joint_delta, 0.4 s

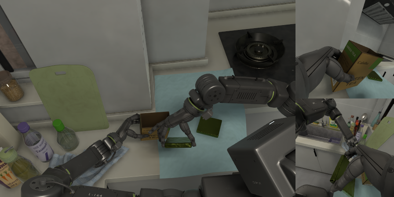R joints 87 5 -70 102 104 -65 27, 297 179 229, -49 8 -86, 18 98 -1, 80, tips 13 -18 100, 19 74 107, 3 74 106, -15 121 82, -29 95 81. L joints -13 104 -23 116 -131 -34 -92, 441 277 117, 13 -89 -44, -96 0 -29, 52, tips 14 -7 105, 18 -72 105, 3 -72 105, -11 -72 102, -23 -70 92. Torso joints 626. Camera -115 212 946, 64 4 -76, -5 -99 -10

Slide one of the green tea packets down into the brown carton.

R501479515324710444316486t499504502i500494500m500494499r500500500l499502498 L560355481606602586196485t499481498i500510499m500506499r500502500l501500500
